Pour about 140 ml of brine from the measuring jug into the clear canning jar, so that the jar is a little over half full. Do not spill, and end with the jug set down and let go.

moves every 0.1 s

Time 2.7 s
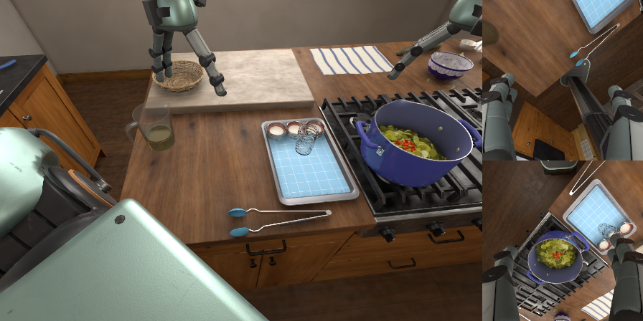C550 R584556341500600500421500562126t500425646i512574647m488574647e565523268 L473559347512598486582482445126t500575645i512426647m488426647e403499305

L519505496475487481500
L521504494469486478500
L521501494465486477500
L520497495463487476500
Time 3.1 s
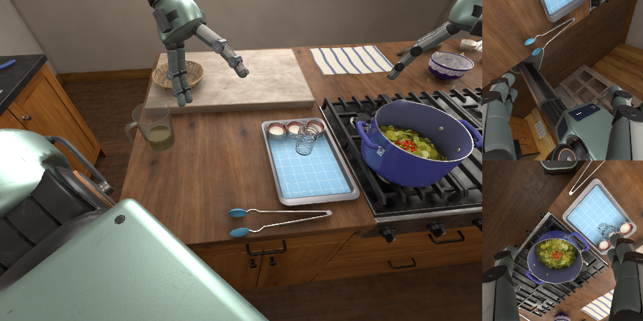C550 R585559345500600500423500563126t500425646i512574647m488574647e565525271 L484562350546574451576439479126t500575645i512426647m488426647e399519323

L516492497461488476500
L513490499460490477500
L506490501467493481500
L502491502474495485500
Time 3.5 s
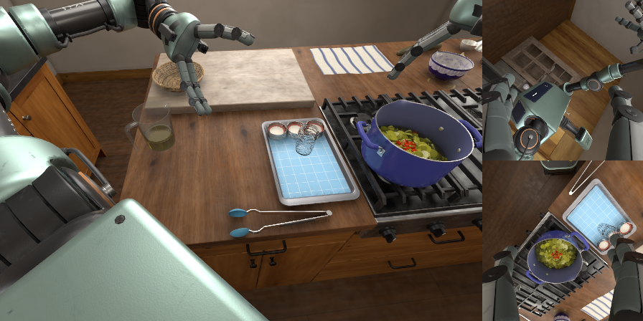C550 R585559344500600500423500563126t500425646i512574647m488574647e566525271 L489558350569525432554420526126t500575645i512426647m488426647e397542329

L500491501477497486500
L497491503475497485500e500547501
L493489508468498480500
L486488514462499475500
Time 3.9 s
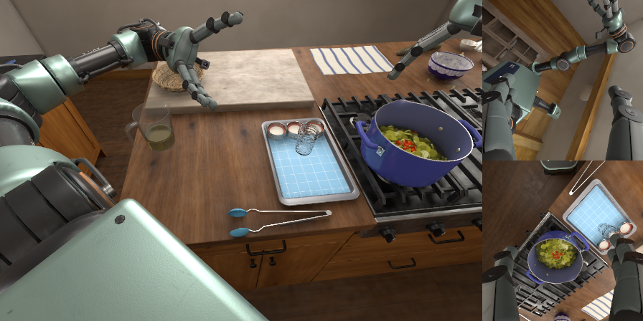C550 R590557343500600500422500562126t500425646i512574647m488574647e571523270 L492550352573477435532428561126t500575645i512426647m488426647e401559326

L480491518460500473500
L475494521461502473500
L470497523462504471500
L466503524465505469500
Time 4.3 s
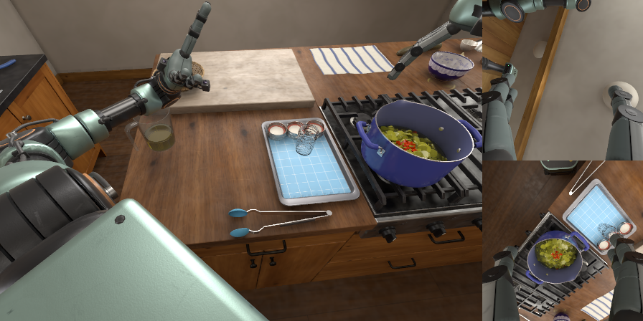C550 R585559344500600500423500563126t500425646i512574647m488574647e566526271 L476550365549422461514463592126t500575645i512426647m488426647e400585324

L462511526466506468500
L459519528467508466500
L457527527469508464500
L457535526471508462500
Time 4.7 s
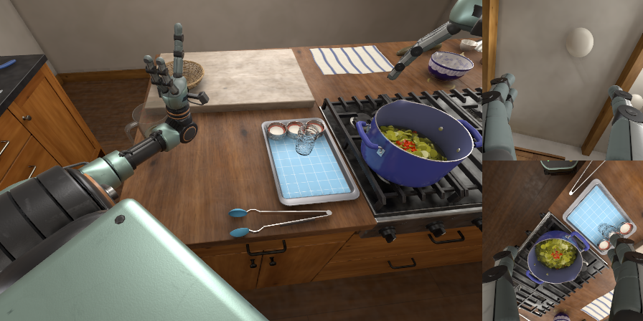C550 R585559344500600500423500563126t500425646i512574647m488574647e566526271 L458559379501400502516503599126t500575645i512426647m488426647e409605314

L460542523474508461500
L464548520477508460500
L470554517480508460500
L476557514482507461500
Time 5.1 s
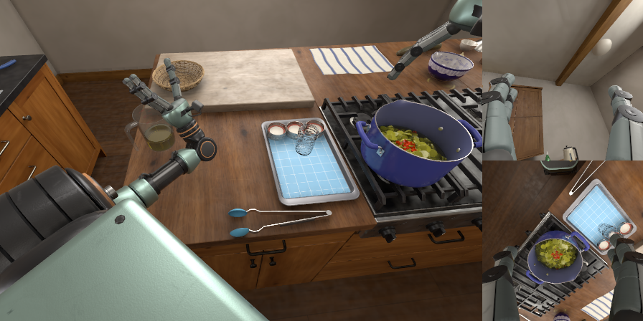C550 R585559344500600500423500563126t500425646i512574647m488574647e565526271 L442581389451420536535520592126t500575645i512426647m488426647e421618305

L482561511483506461500
L489563508485505460500
L497564506486504460500
L504561503488504463500
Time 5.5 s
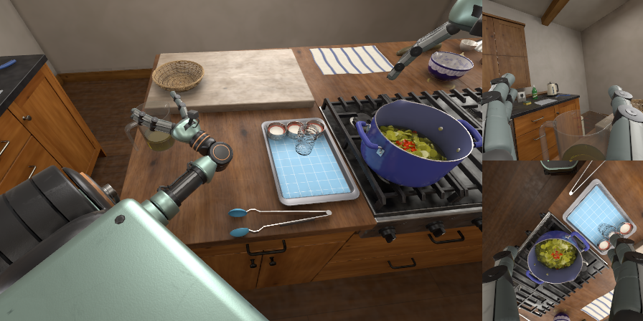C550 R589557343500600500422500562126t500425646i512574647m488574647e571523270 L442607390421467552550515585126t500575645i512426647m488426647e437623296

L510556501489503465500
L514548500490501469500
L515537499492501475500
L514529499494501480500
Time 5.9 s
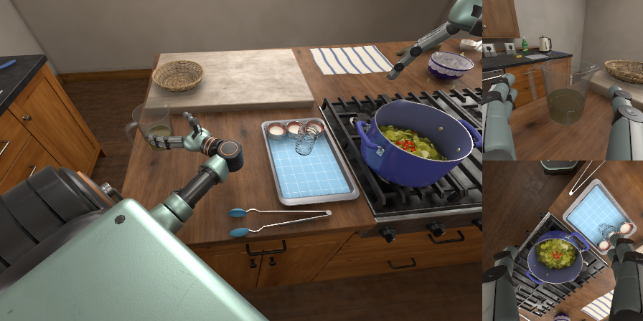C550 R589557343500600500422500562126t500425646i512574647m488574647e570523270 L447627390417508556556503583126t500575645i512426647m488426647e445626295

L511520498496500486500
L507512498497500491500
hold
L500500499
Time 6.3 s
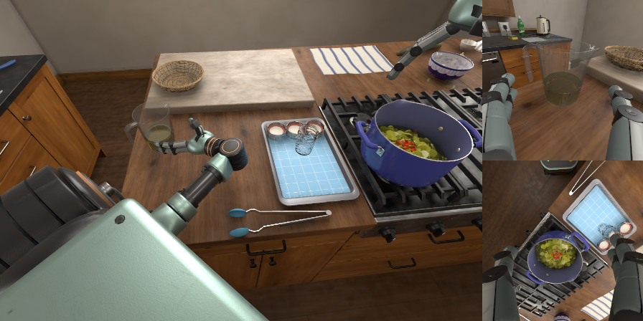C550 R589557343500600500422500562126t500425646i512574647m488574647e570523270 L449632390419519555556500583126t500575645i512426647m488426647e447626295

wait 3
L500498498
L500497497
L500497497
hold
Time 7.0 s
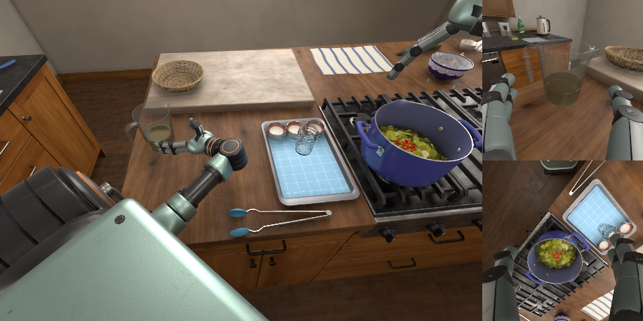C550 R589557343500600500422500562126t500425646i512574647m488574647e570523270 L449632390419519555556500583126t500575645i512426647m488426647e447626295

hold
L496501503
L491505508
L483509515500499499500
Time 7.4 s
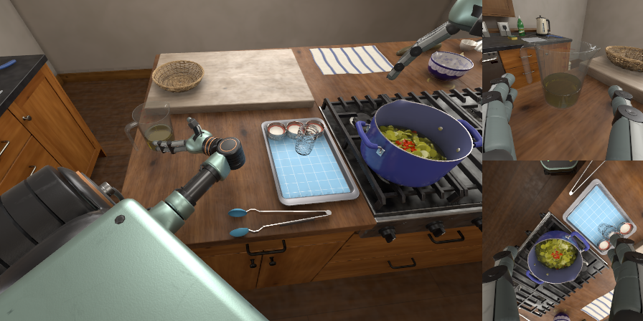C550 R589557343500600500422500562126t500425646i512574647m488574647e570523270 L447634392419519555556500583126t500575645i512426647m488426647e446625296

L476512520
L472512521
L472510519
L475507516
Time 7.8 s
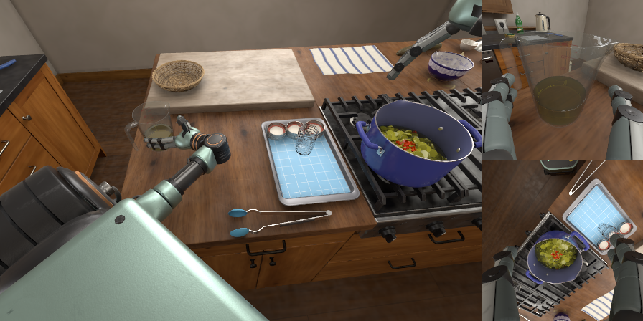C550 R589557343500600500422500562126t500425646i512574647m488574647e571523269 L435639401418519555556500583126t500575645i512426647m488426647e440621302

L479505513
L484503510
L487501507
L493500503
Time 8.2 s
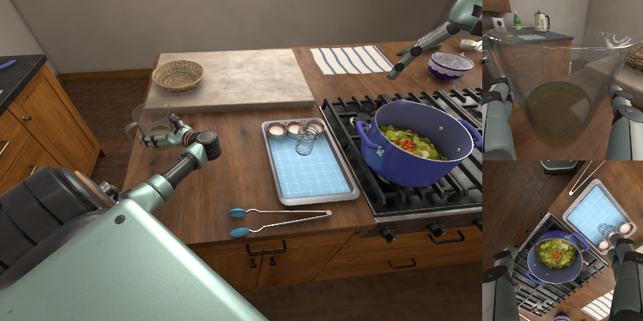C550 R589557343500600500422500562126t500425646i512574647m488574647e571523270 L429641406419519555556500583126t500575645i512426647m488426647e436619306

hold
L500499499
hold
Lt500496500i500504500m500504500
Lt500495500i500505500m500505500
Lt500495500i500505500m500505500
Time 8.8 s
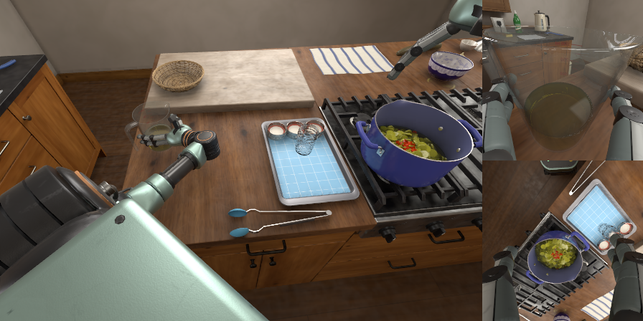C550 R589557343500600500422500562126t500425646i512574647m488574647e571524270 L429641406419519555556500583125t500572646i512430647m488430647e436618306

Lt500496500i500504500m500504500
Lt500496500i500504500m500504500
Li500504500m500504500
Lt500497500i500504500m500504500
Lt500497500i500499500m500504500
Lt500497500m500504500
Lt500495501i500506501m500504501
Lt500480503i500519503m500516503
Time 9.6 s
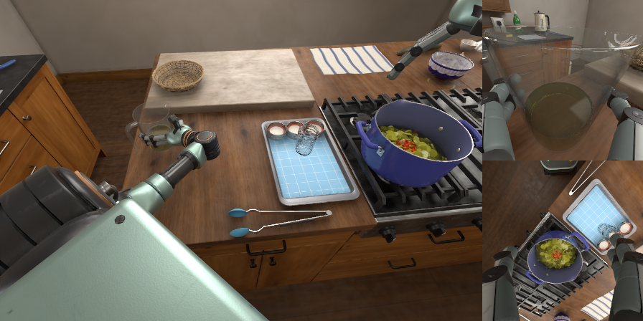C550 R589557343500600500422500562126t500425646i512574647m488574647e571524269 L429641406419519555556500583111t500564646i512436647m488437647e436618306

Lt500465501i500530502m500528502
Lt500461500i500532502m500532502
L500498498t500460499i500532501m500532501
hold
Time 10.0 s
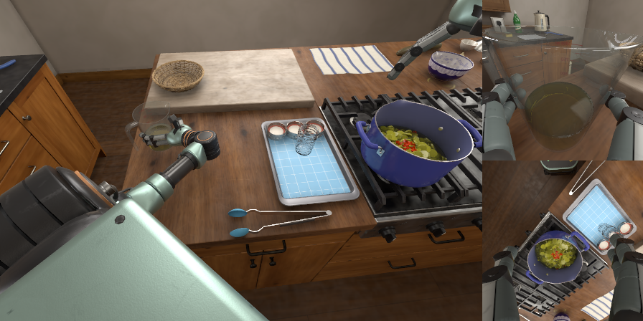C550 R589557343500600499422500562126t500425646i512574647m488574647e571523269 L429641406419520555556500583107t500562646i512437647m488438647e436618306

Li500533501
hold
hold
hold
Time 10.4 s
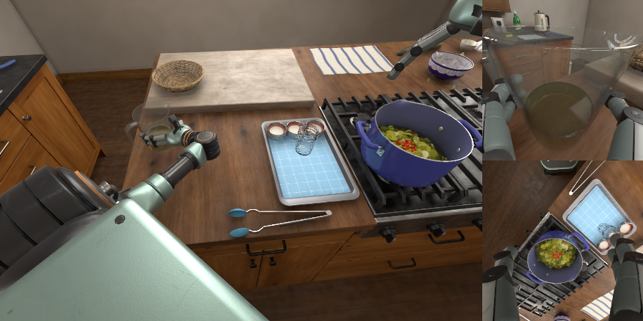C550 R589557343500600500422500562126t500425646i512574647m488574647e571523269 L429641406419520555556500583107t500562646i512437647m488438647e435618306

L501493498
L503488499500501501500
L509480500499504502500
L517475500498507503500
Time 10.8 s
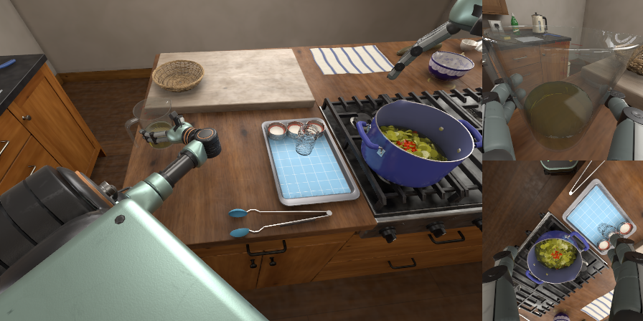C550 R585559344500600499423500563126t500425646i512574647m488574647e566526271 L428638410421519558560502580107t500562646i512437647m488438647e430620309

L528472500497512504500
L537473501496516506500
L547475503495519508500
L554477504495521510500
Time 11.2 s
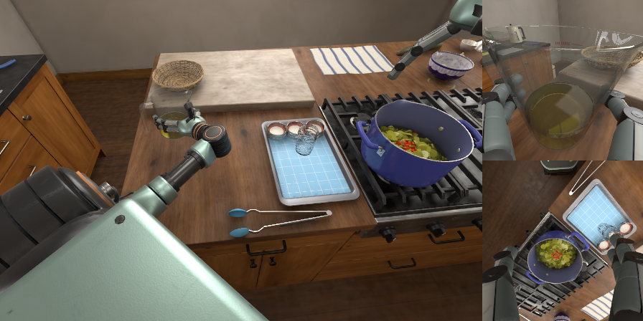C550 R585559344500600499423500563126t500425646i512574647m488574647e566526271 L445629412435517574576513563107t500562646i512437647m488438647e432622306

L559481504495522511500
L560485504495522511500
L562489504496523511500
L563491503497523511500
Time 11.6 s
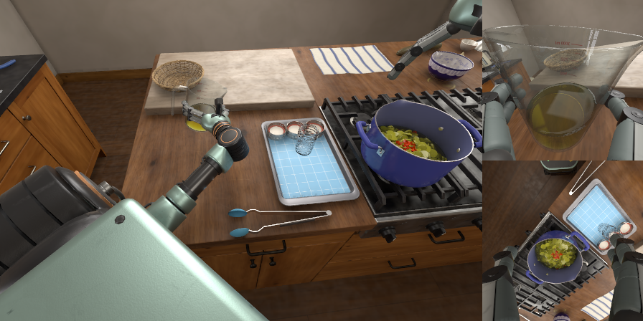C550 R589557343500600499422500562126t500425646i512574647m488574647e570523269 L474622411458514590588530537107t500562646i512437647m488438647e447625298

L563494501498523511500
L563496500499523511500
L563498500499524512500
L559499499500523512500
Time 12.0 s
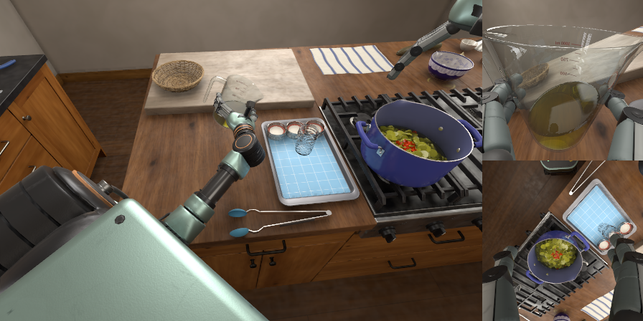C550 R589557343500600499422500562126t500425646i512574647m488574647e570523269 L500621412487511598589545507107t500562646i512437647m488438647e458627293

L556500498501523512500
L552501498503522512500
L544501498504519511500
L539501497504517511500
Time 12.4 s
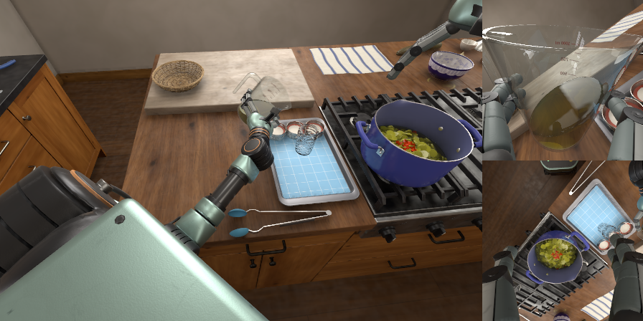C550 R589557343500600499422500562126t500425646i512574647m488574647e570523269 L521622412513507599579560485107t500562646i512437647m488438647e464627292

L531501497504514510500
L526502498504511508500
L519502498503509507500
L515501497503507506500
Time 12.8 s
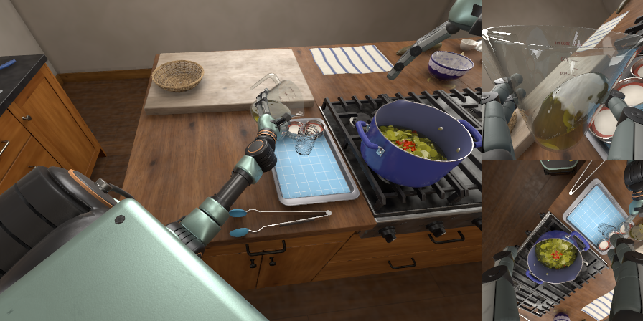C550 R589557343500600499422500562126t500425646i512574647m488574647e570523269 L531624412528505596568570477107t500562646i512437647m488438647e466627292

L510501497503504505500
L506501497502502503500
hold
hold
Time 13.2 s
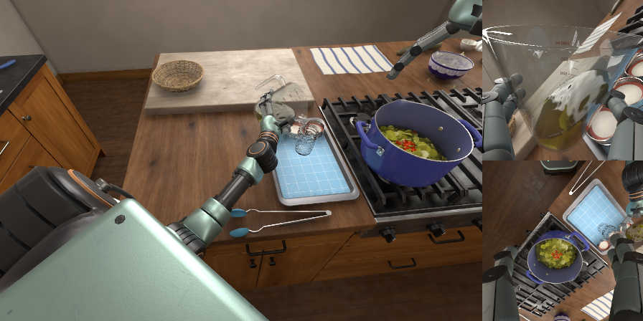C550 R589557343500600499422500562126t500425646i512574647m488574647e570523269 L534625412530504595565573477107t500562646i512437647m488438647e467627292

L500497498
hold
hold
hold
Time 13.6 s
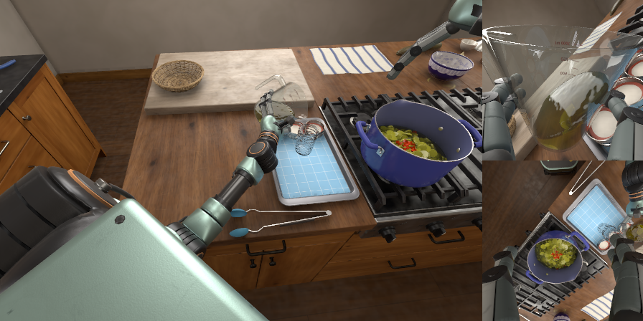C550 R589557343500600499422500562126t500425646i512574647m488574647e570523269 L534625412530504595565573476107t500562646i512437647m488438647e467627292

hold
hold
hold
hold
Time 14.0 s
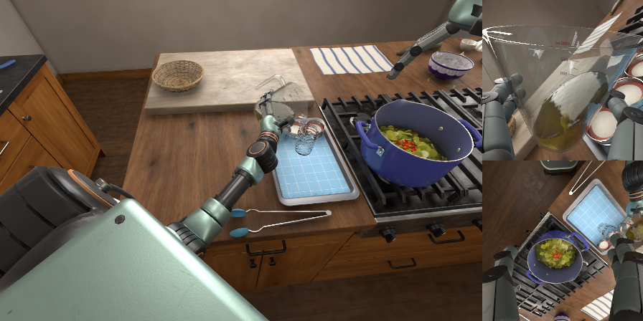C550 R589557343500600499422500562126t500425646i512574647m488574647e570523269 L534625412530504595565572476107t500562646i512437647m488438647e467627292

hold
hold
hold
hold
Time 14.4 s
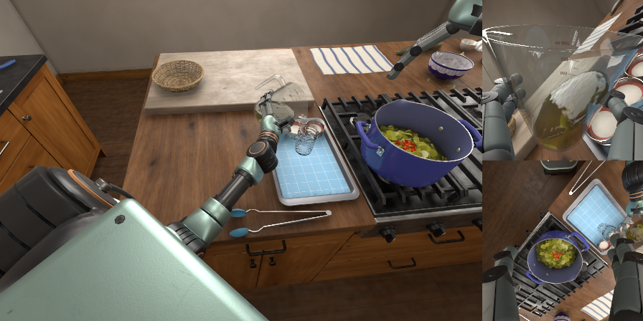C550 R589557343500600499422500562126t500425646i512574647m488574647e570523269 L534625412530504595565572476107t500562646i512437647m488438647e467627292

hold
hold
hold
hold
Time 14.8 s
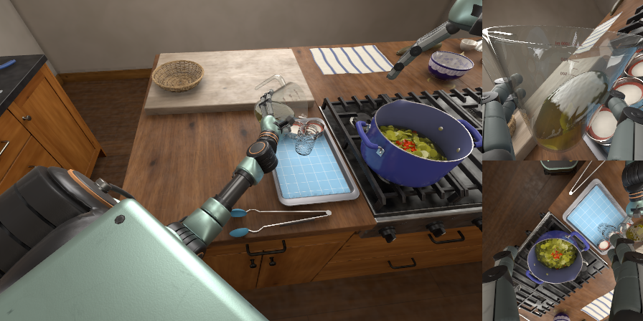C550 R589557343500600499422500562126t500425646i512574647m488574647e570523269 L534625412530504595565572476107t500562646i512437647m488438647e467627292

hold
hold
hold
hold
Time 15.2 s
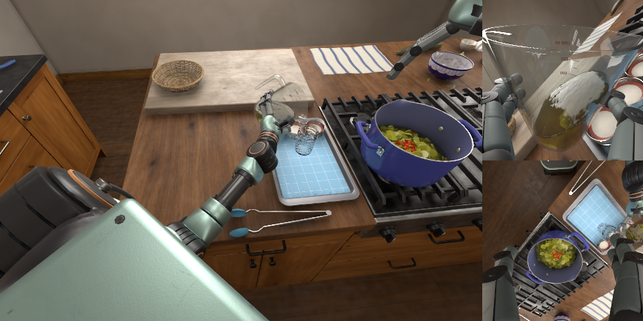C550 R589557343500600499422500562126t500425646i512574647m488574647e570523269 L534625412530504595565572476107t500562646i512437647m488438647e467627292

hold
hold
hold
hold
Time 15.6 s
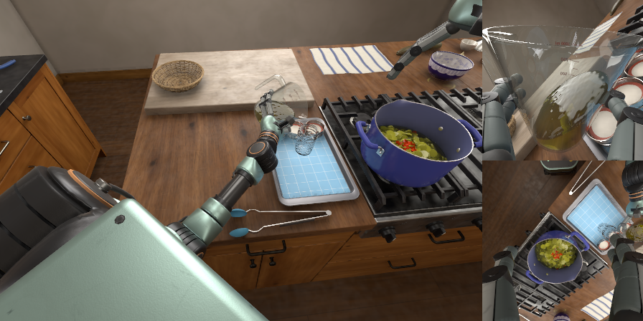C550 R589557343500600499422500562126t500425646i512574647m488574647e570523269 L534625412530504595565572476107t500562646i512437647m488438647e467627292

hold
hold
hold
hold
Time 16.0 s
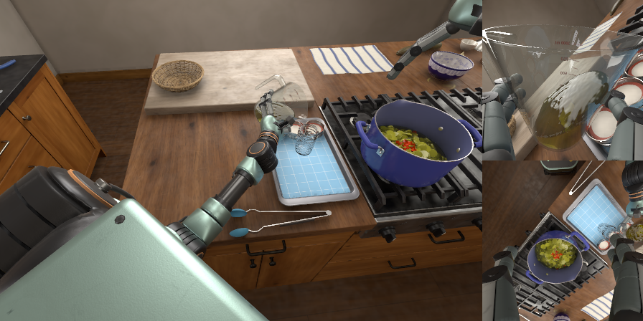C550 R589557343500600499422500562126t500425646i512574647m488574647e570523269 L534625412530504595565572476107t500562646i512437647m488438647e467627292

hold
hold
hold
hold
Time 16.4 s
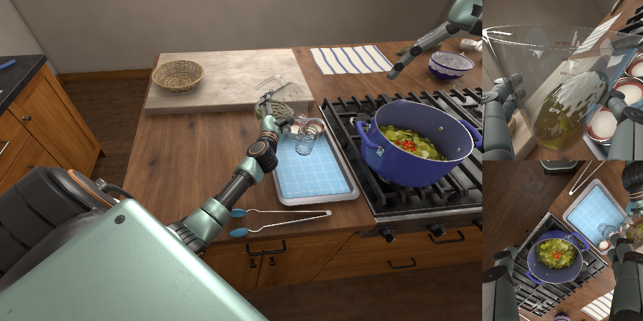C550 R589557343500600499422500562126t500425646i512574647m488574647e570523269 L534625412530504595565572476107t500562646i512437647m488438647e467627292

hold
hold
hold
hold
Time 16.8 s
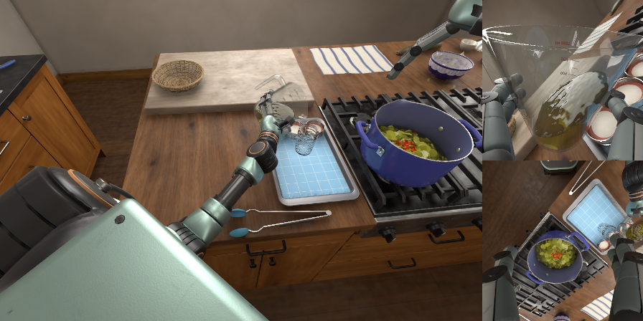C550 R589557343500600499422500562126t500425646i512574647m488574647e570523269 L534625412530504595565572476107t500562646i512437647m488438647e467627292

hold
hold
hold
hold
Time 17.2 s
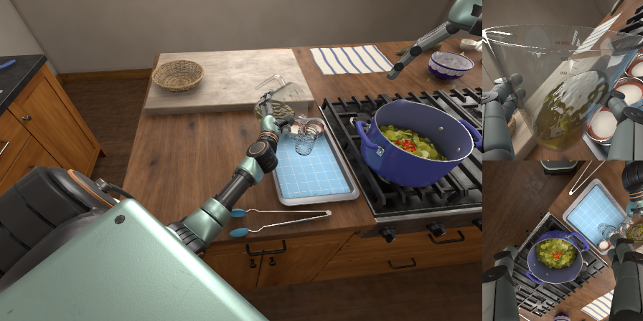C550 R589557343500600499422500562126t500425646i512574647m488574647e570523269 L534625412530504595565572476107t500562646i512437647m488438647e467627292

hold
hold
hold
hold
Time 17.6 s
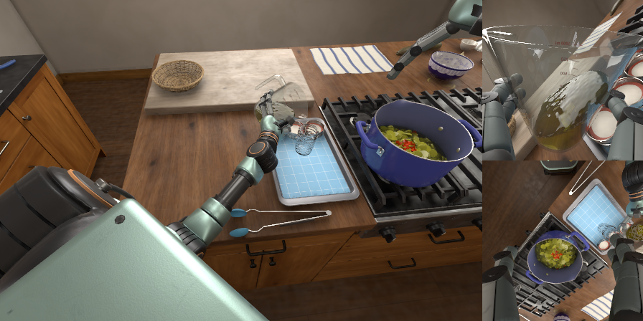C550 R589557343500600499422500562126t500425646i512574647m488574647e570523269 L534625412530504595565572476107t500562646i512437647m488438647e467627292

hold
hold
hold
hold
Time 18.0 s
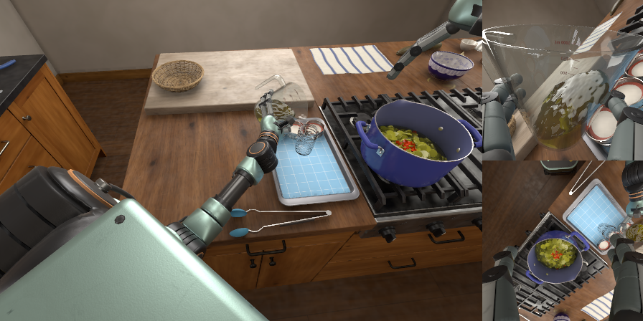C550 R589557343500600499422500562126t500425646i512574647m488574647e570523269 L534625412530504595565572476107t500562646i512437647m488438647e467627292

hold
hold
hold
hold
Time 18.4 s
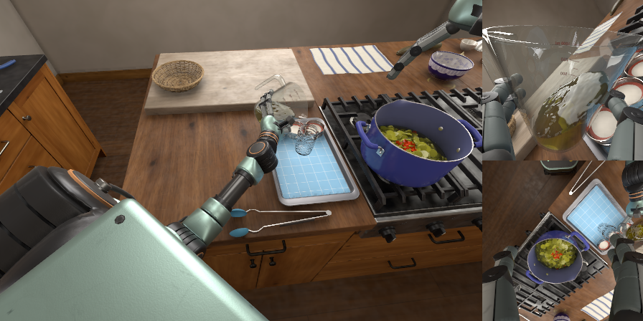C550 R589557343500600499422500562126t500425646i512574647m488574647e570523269 L534625412530504595565572476107t500562646i512437647m488438647e467627292

hold
hold
hold
hold
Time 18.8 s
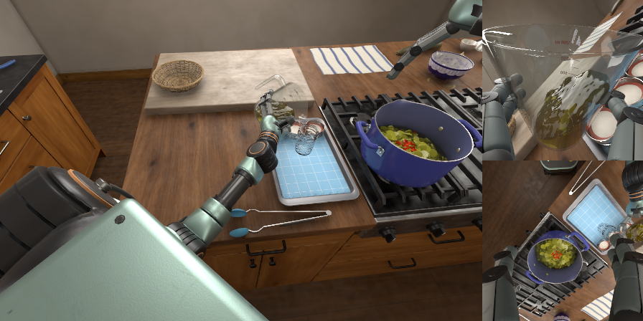C550 R589557343500600499422500562126t500425646i512574647m488574647e570523269 L534625412530504595565572476107t500562646i512437647m488438647e467627292

hold
hold
hold
hold
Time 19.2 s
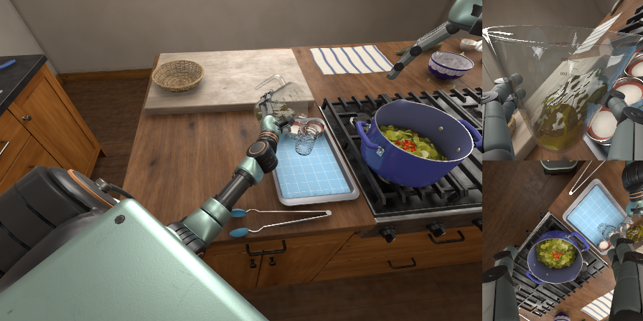C550 R589557343500600499422500562126t500425646i512574647m488574647e570523269 L534625412530504595565572476107t500562646i512437647m488438647e467627292

hold
hold
hold
hold
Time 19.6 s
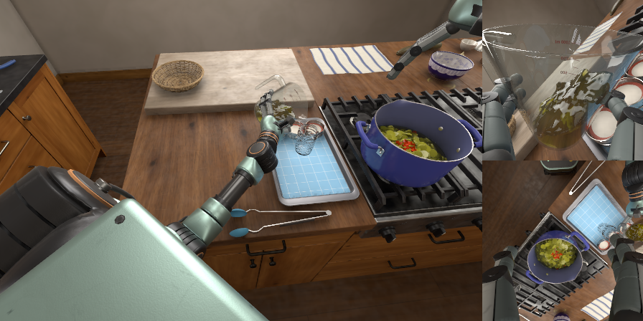C550 R589557343500600499422500562126t500425646i512574647m488574647e570523269 L534625412530504595565572476107t500562646i512437647m488438647e467627292

hold
hold
hold
hold
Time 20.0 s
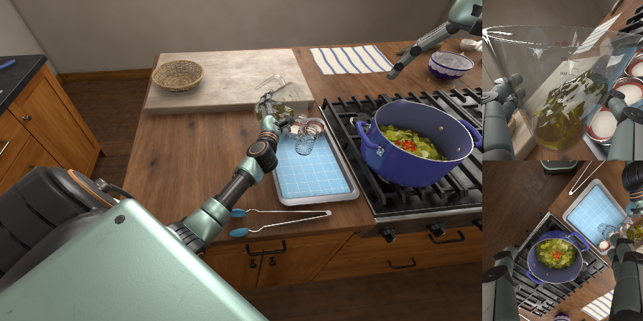C550 R589557343500600499422500562126t500425646i512574647m488574647e570523269 L534625412530504595565572476107t500562646i512437647m488438647e467627292

hold
hold
hold
hold
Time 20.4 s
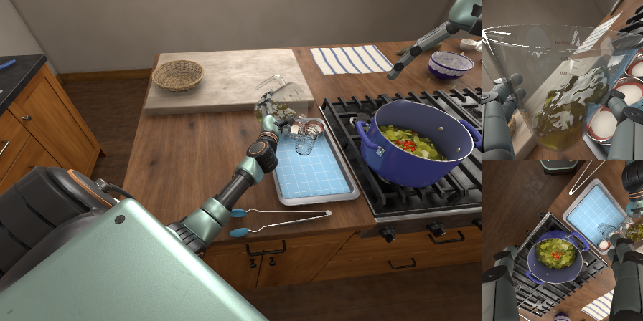C550 R589557343500600499422500562126t500425646i512574647m488574647e570523269 L534625412530504595565572476107t500562646i512437647m488438647e467627292

hold
hold
hold
hold
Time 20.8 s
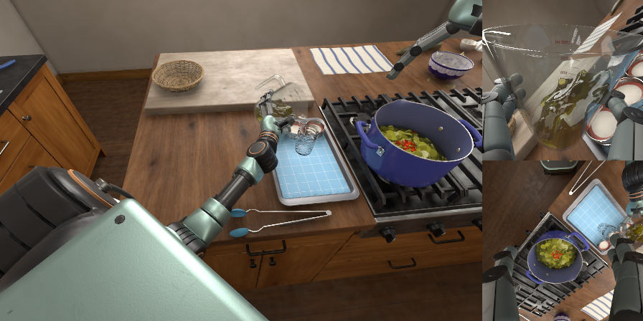C550 R589557343500600499422500562126t500425646i512574647m488574647e570523269 L534625412530504595565572476107t500562646i512437647m488438647e467627292

hold
hold
hold
hold
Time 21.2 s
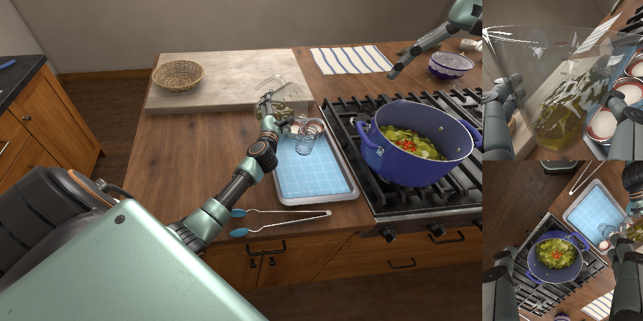C550 R589557343500600499422500562126t500425646i512574647m488574647e570523269 L534625412530504595565572476107t500562646i512437647m488438647e467627292

hold
hold
hold
hold
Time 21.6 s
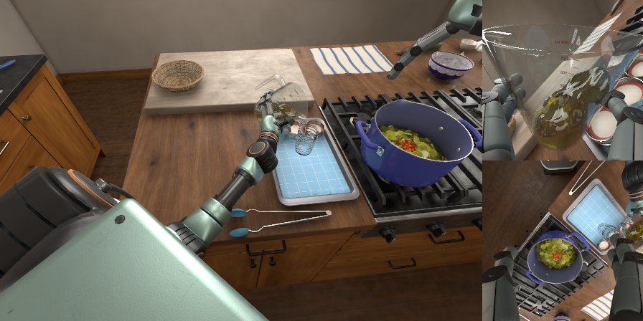C550 R589557343500600499422500562126t500425646i512574647m488574647e570523269 L534625412530504595565572476107t500562646i512437647m488438647e467627292

hold
hold
hold
hold
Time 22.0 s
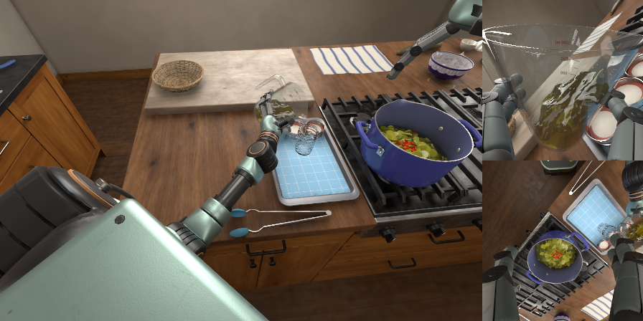C550 R589557343500600499422500562126t500425646i512574647m488574647e570523269 L534625412530504595565572476107t500562646i512437647m488438647e467627292

hold
hold
hold
hold
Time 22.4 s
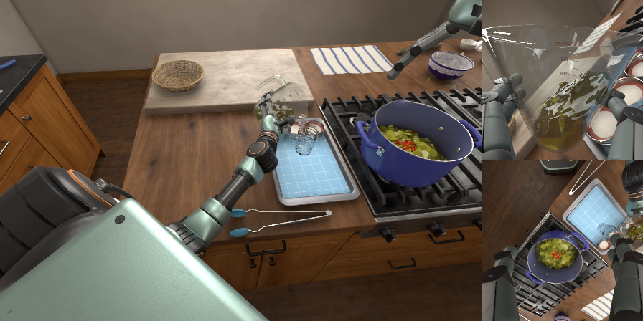C550 R589557343500600499422500562126t500425646i512574647m488574647e570523269 L534625412530504595565572476107t500562646i512437647m488438647e467627292

hold
hold
hold
hold
